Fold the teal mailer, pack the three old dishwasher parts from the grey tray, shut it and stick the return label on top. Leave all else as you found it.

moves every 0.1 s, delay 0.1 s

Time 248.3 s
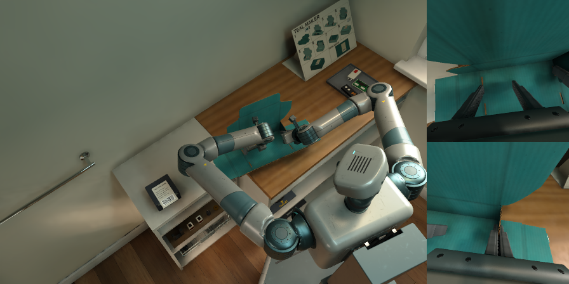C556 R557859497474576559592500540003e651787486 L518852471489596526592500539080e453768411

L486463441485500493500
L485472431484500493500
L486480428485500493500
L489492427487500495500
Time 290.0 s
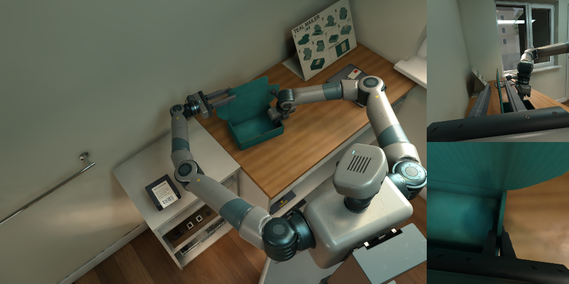C556 R550860512491598520592500538009e639778488 L498799515592500538538498408026e452791406

hold
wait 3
L501500500501500501500
L502500498509500504500
L503501496519500508500
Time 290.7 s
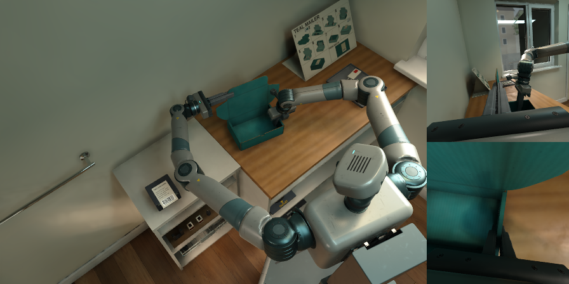C556 R550860512491598520592501538009e639778488 L498799515592500538538498408002e452791406

L504502493530500513500
L505503491540500517500
L505505490547500521500
L505508490552500523500
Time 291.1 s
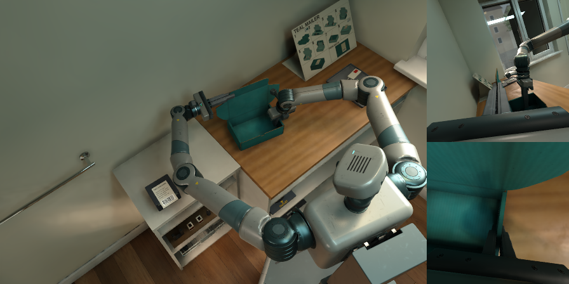C556 R550860512491598520592500538009e639778488 L499799513592500538537528411002e450794403

L505510491554500524500
L504513492556500524500e500518492
L504514494557500525500e503519494
L503515496557500525500e506520498
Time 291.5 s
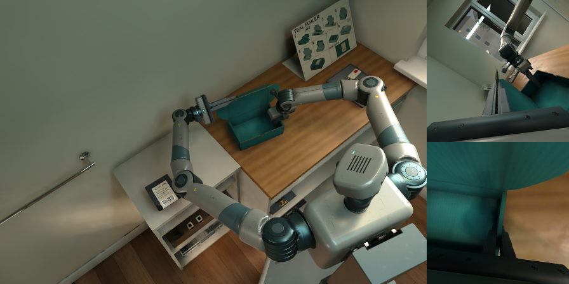C556 R550860512491598520592500538009e639778488 L500802509592500538520585451002e448801399

L502516498555500524500e508520499
L501516501553500523500
L500514502547500521500
L500511503537500516500
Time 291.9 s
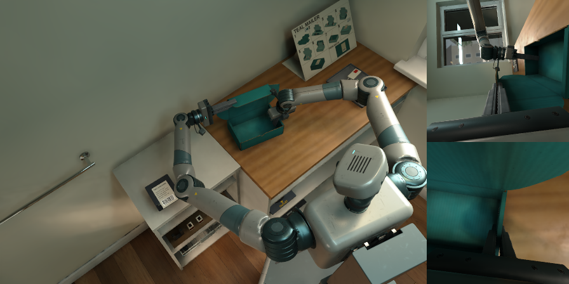C556 R550860512491598520592500538009e639778488 L501807508592500538496599510002e451807399

L500503502510500505500
R501513501 L501496500482500492500
R501510501 L501489500459500482500
R501507501 L501486501447500477500
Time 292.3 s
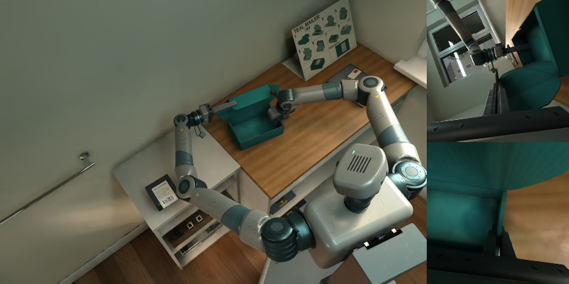C556 R550860512491598520592500538009e639778488 L501808508592500538493598517002e451807398

R501504501 L500485503443500475500
R501501501 L499486504445500476500
L499490503460500483500
hold
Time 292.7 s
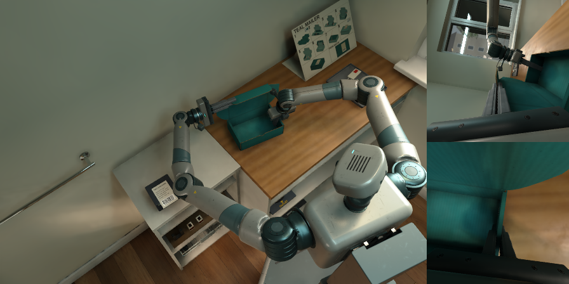C556 R550860512491598520592500538009e639778488 L500803509592500538518589458002e448801399

R501500500
hold
hold
hold
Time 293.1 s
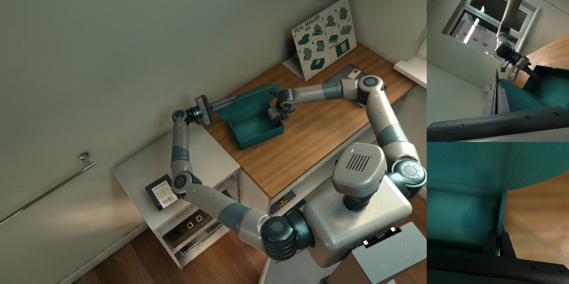C556 R550860513491598520592500538009e639778488 L500802510592500539522582447002e448800399

R501500500501500500525 L501500499500500500528
hold
hold
hold
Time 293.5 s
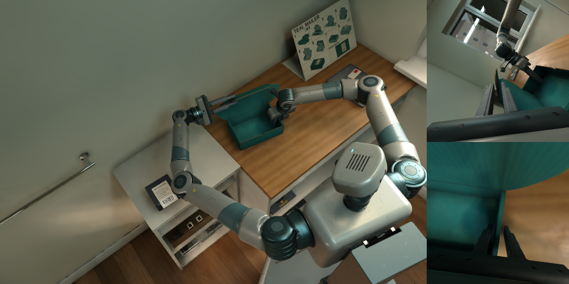C556 R551860513491597521592500538034e640777488 L500802510592500539522582447030e448800399

hold
hold
R500493498 L494499496
R499479499 L482498490
R498462499501500497500 L469497485504502505500
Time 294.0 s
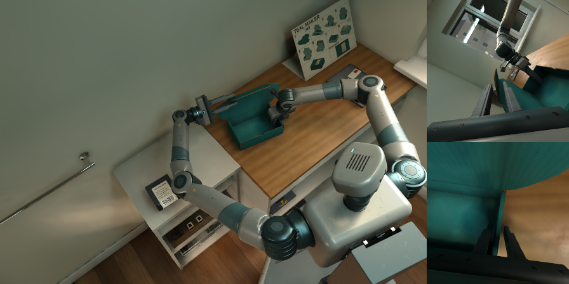C556 R551860513491597521592500538034e640777488 L500802510592500538522582447030e448800399

R499449500503500492500 L461495481512506515500
R499445502506500486500 L463494483520509525500
R501449506508500481500 L471494488526512533500
R504461509510500478500 L480494492529514538500
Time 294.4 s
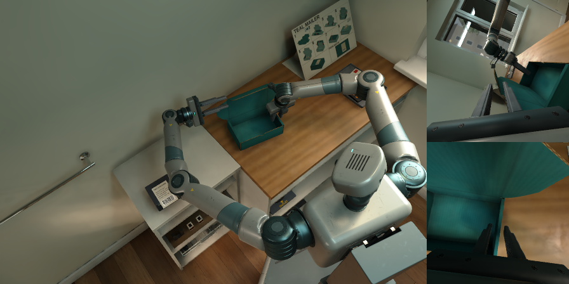C556 R550846513498597524592493538034e635768488 L488801505593508535509589455030e446795398

R508474510510500476500 L486494495531514541500
R510487508509501480500 L488494496531515541500
R508497505506501487500 L488496496531517541500
R506505503 L490497497529521540500
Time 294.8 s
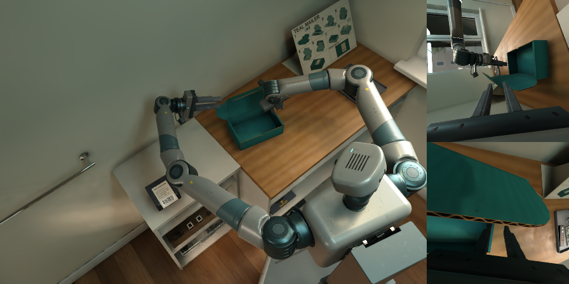C556 R552837517523591534586465536034e619759486 L481800503587540528460591495030e445779402

R504513501 L492500499526526539500
R503517500 L495502501522531538500
R502520500 L497505502518535536500
R501517500 L498506503515537536500
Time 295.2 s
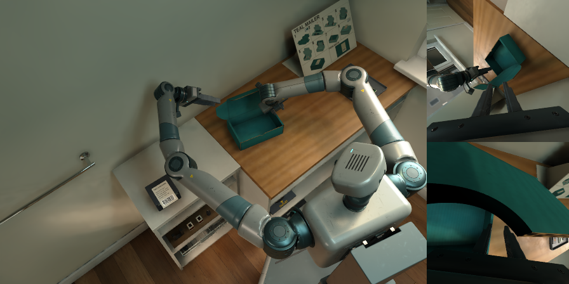C556 R553840517527590535585461535034e618761486 L478800503571567521431563536030e450768408

L498508503513538536500
R502509500 L498509504512539536500
R503501500 L498509505512539535500
R504489499 L498508504511535532500e514479511
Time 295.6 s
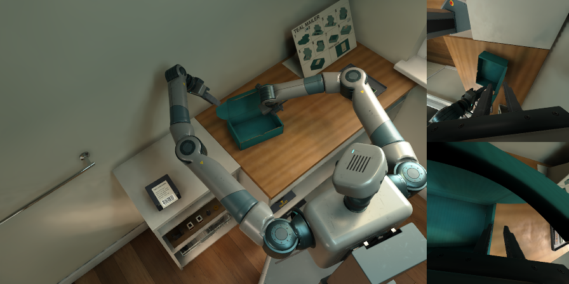C556 R552841517526590535585461535033e618762486 L477803504546588508437526573030e460758417

R505473498500500501500e507483500 L499505503509530527500
R516466497500501507500e528472502 L499503500507521520500
R535471496498504517500e566476506 L501500498504512511500
R553484496496506525500e602492506
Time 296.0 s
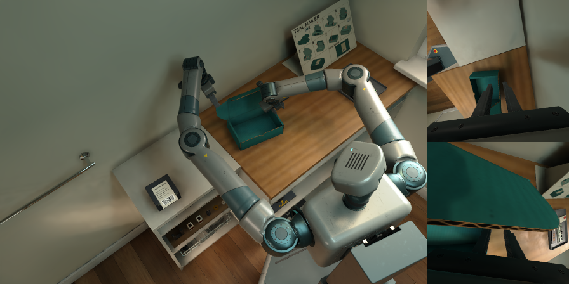C556 R555834517523591535587465535034e626755486 L477805506522597507459503591030e461754417

R559495499495507528500
R556500500496506527500
R541502499497505520500
R523500498498503512500
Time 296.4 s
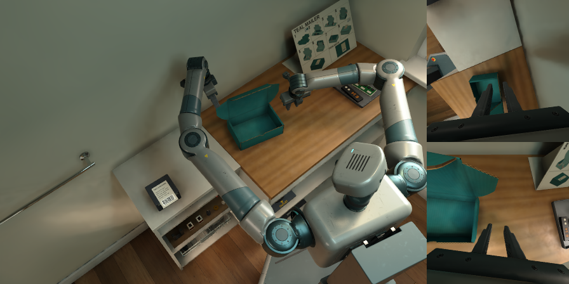C556 R573832517498595531595493529034e661757485 L477805506519598507462501592030e461754417

hold
L498499498
hold
hold
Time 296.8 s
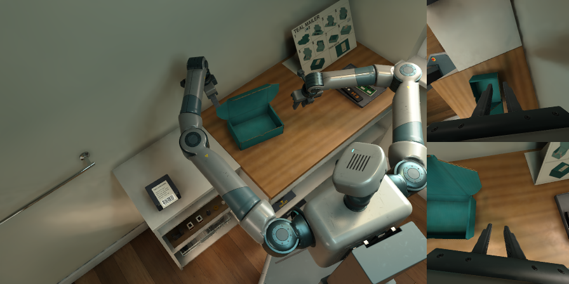C556 R576832516491595530596500527034e666759484 L477805506520598507461501592030e461754417

hold
hold
L501499497
R501499498 L501498496
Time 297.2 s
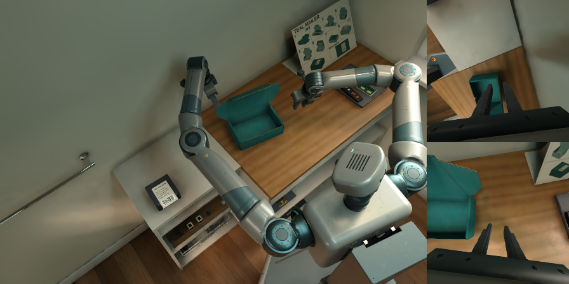C556 R577832516492595530596500527034e666759484 L477805506520598507461501592030e461754417

hold
hold
L501498498
hold
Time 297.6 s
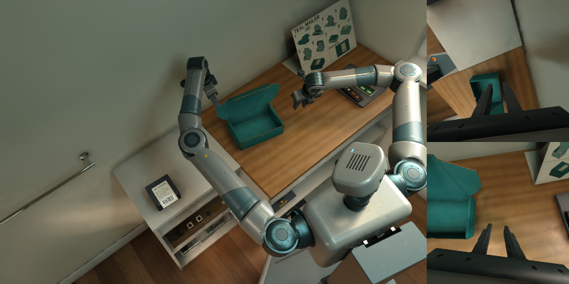C556 R577832516492595530596500527034e666759484 L477804505520598507461501592030e461753416

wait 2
R500499498
R500499497 B501498501
R501499495 B503496503
R502499493500501500500 B504494504
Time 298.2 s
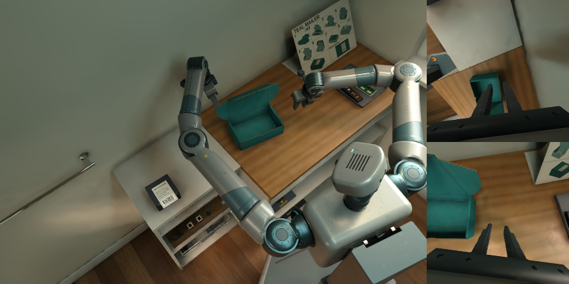C556 R576832516491595530596500528034e666759485 L477804506520598507461501592030e461753417

R502500491 B505492505
R502499488500502500500 B506490506
R502499486 B507488508
R502499485500502500500 B507487508
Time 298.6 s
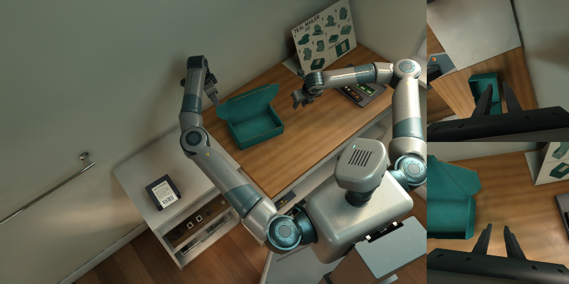C556 R577832516492595530596500528034e667759489 L477804507520598507460501592030e462753418

R502499485500502500500 B508487508
R503499484500502500500 B508488508
R502499484500502500500 B508488509
R502499484500502500500 B507488508
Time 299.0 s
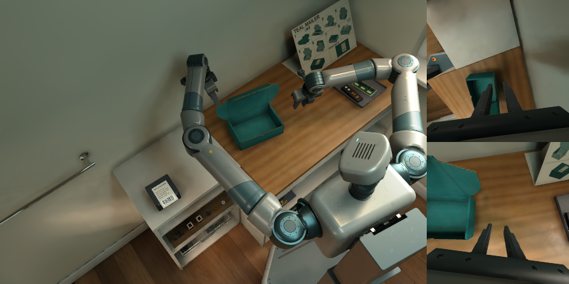C556 R577832517491595530596500528034e667758497 L477804510519598508457501590030e464753420

R502499486500502500500 B507489507
R502499487 B506491506
R501499489 B504493505
R500499491500501500500 B503494503
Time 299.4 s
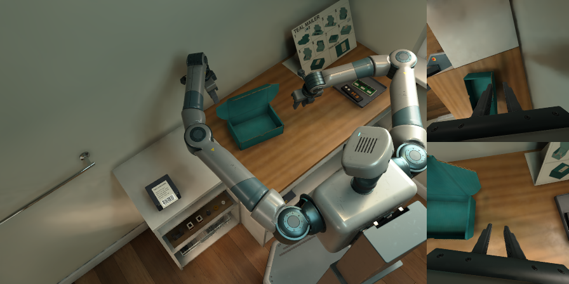C556 R577832517491595530596500528034e667758503 L476804512519598508455501589030e466753422

R501498493 B502496502
hold
hold
hold
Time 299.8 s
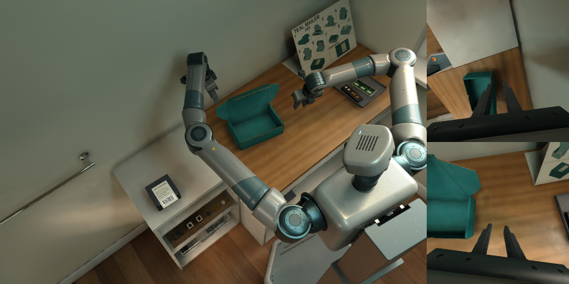C556 R577832516491595530596500528034e667758504 L476804512519598508455501589030e466753422

hold
hold
R513499507500510500500
R527500515500521500500
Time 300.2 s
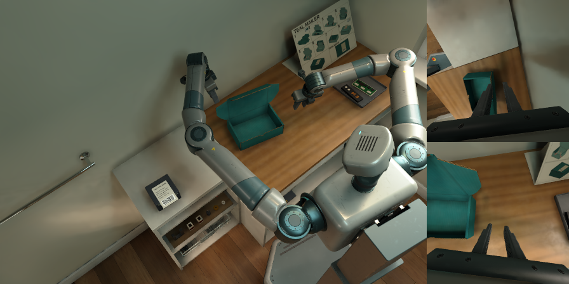C556 R578832516492595530597500526034e667758504 L476804512519598508455501589030e466753422

R547500527500537500500
R562501536500549500500
R571500542500557500500e526504494
R575500544500561500500e526501493
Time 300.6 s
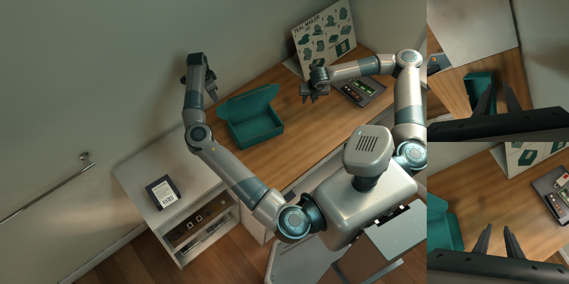C556 R595833527506595530598500478034e676759502 L476804512519598508455501589030e466753422

R574500543500562499500
R572500540500563499500
R570500538500563499500
R569500537501564499500
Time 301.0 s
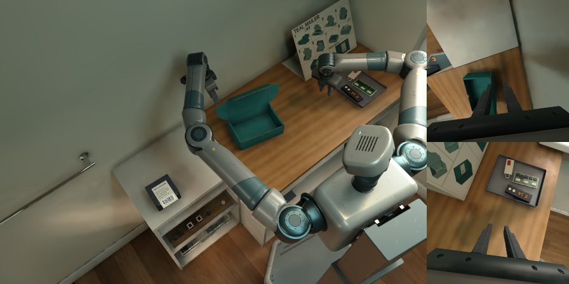C556 R619833540524595518560500420034e683760500 L476804512519598508455501589030e466754422

R569500537501563499500
R570499537501563499500
R571499537501563499500
R570500537501563499500
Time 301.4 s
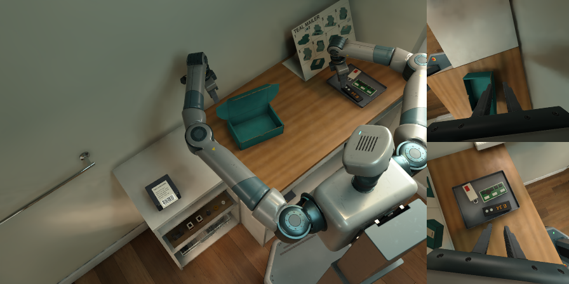C556 R642833553530595497492499400034e686763499 L476804512519598508455501589030e466754422

R567503536501559499500e490507504
R563506534501554499500e482507507
R552513528501543499500
R540520521501530499500
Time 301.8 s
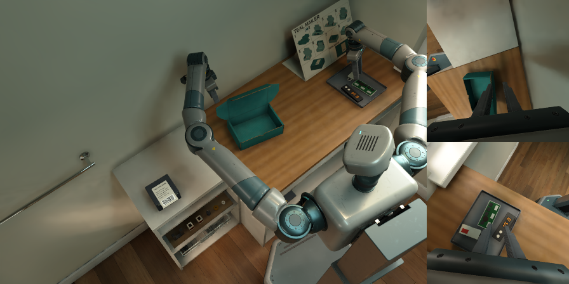C556 R661835562524595480439499421034e685764499 L477804512519598508455501589030e466753422

R525519513502517499500
hold
R504505502
R501500500
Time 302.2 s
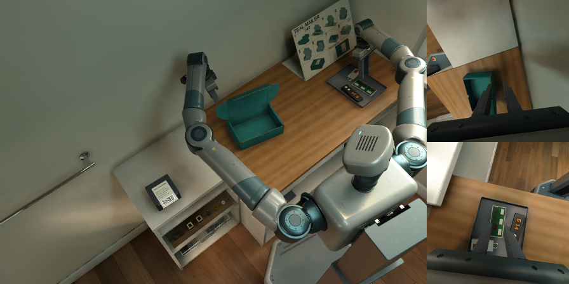C556 R669841567520595476424500435034e680768501 L476804512519598508455501589030e466754422

hold
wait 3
R498498498
hold
hold
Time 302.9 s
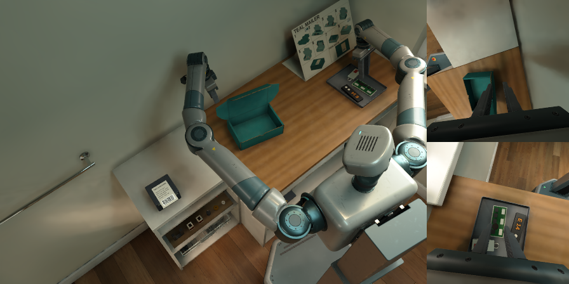C556 R669841567520595477424500435034e680768501 L476804512519598508455501589030e466754422

hold
hold
R503511494500501500536
R506524491
R509538488
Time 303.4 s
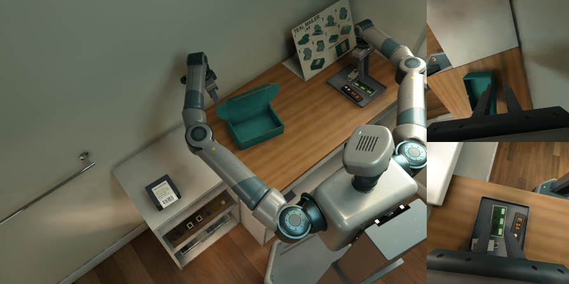C556 R669842567520595477424500435058e682770500 L476804512519598508455501589030e466754422

R510542487
R509538488
R507530490
R504518493
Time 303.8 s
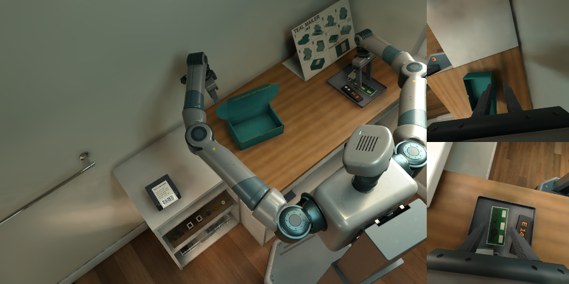C556 R673856563520595476424500435070e686775499 L477804512519598508455501589030e466754422

hold
hold
hold
hold
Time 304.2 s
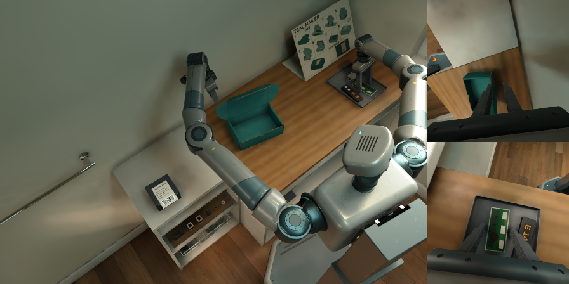C556 R673859562520595476424500435070e686777498 L476804512519598508455501589030e466754422

R500498498500500500477
hold
hold
hold
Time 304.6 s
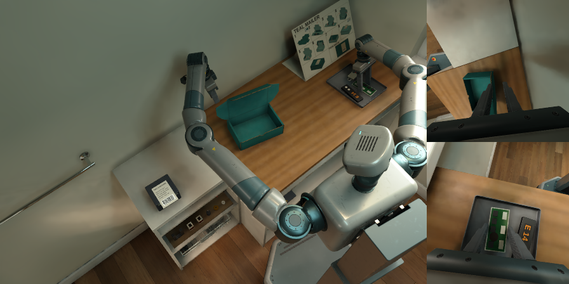C556 R673859562520595476424500435055e686777498 L476804512519598508455501589030e466754422

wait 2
R499496499
R499484499
R497470498500499500500
R487457493500491500500
R473450488500480500500
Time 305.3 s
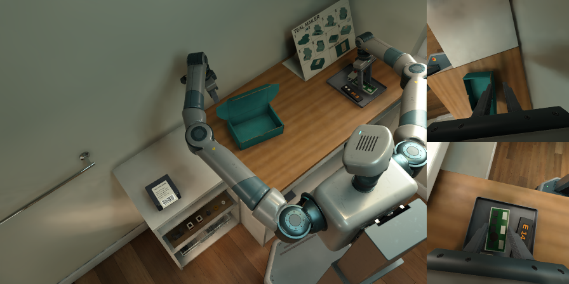C556 R672852562520595477425500434055e688773498 L476804512519598508455501589030e466754422

R453454480500466500500
R437461475499455500500
R428468471499447500500
R424472469499444500500
